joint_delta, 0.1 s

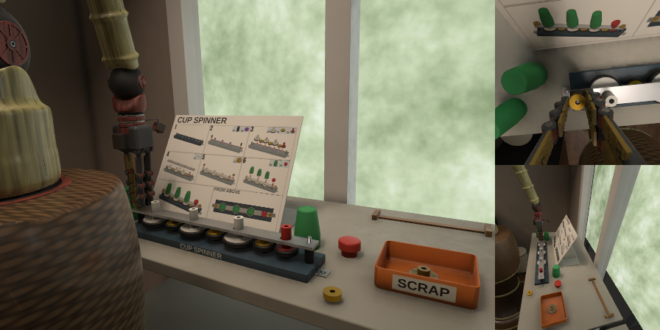R joints -8 3 46 112 1 18 -156, 408 55 84, 0 0 -100, -28 -96 0, 27. Torso joints 253. Camera -302 -488 338, 92 33 -21, 33 -94 -4

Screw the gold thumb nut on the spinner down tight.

R500499500501499501501490
